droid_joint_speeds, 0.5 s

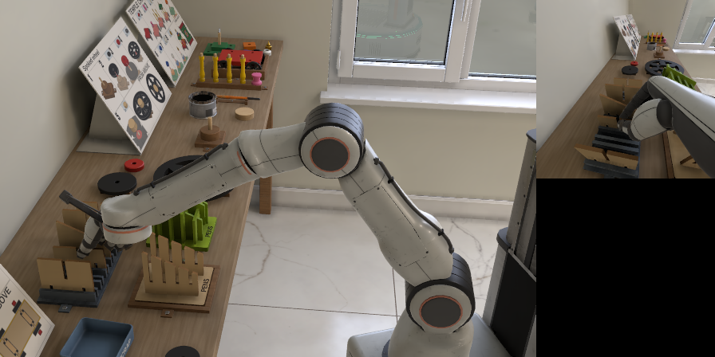R joints 23 30 94 -79 53 136, 672 -426 79, 51 -28 -82, -46 -89 2, 0, tips 21 56 176, 23 76 178, 9 62 98, -14 57 88, -30 57 79. Torso joints 394. Base. Camera 635 891 1023, -23 -82 -52, -96 26 1

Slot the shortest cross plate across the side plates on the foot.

[0.09, -0.28, 0.08, 0.27, -0.20, -0.53, 1.00, 0.000, 0.000, 0.000, 0.000, 0.000, 0.000, 0.000, 0.001, -0.012, -0.002, 0.002, -0.010, -0.002, 0.004, -0.011, 0.000, 0.000, 0.000, 0.000]
